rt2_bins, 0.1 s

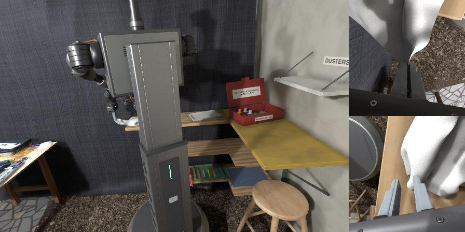R 466 -26 60, -1 0 -100, 100 3 -1, 21. L 573 147 55, 0 0 -100, -91 42 0, 3. Base. Camera -852 238 548, 86 -36 -36, -42 -90 -8

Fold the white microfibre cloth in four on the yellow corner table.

0 129 130 125 126 127 130 205 128 128 128 128 128 128 251 128 128 128
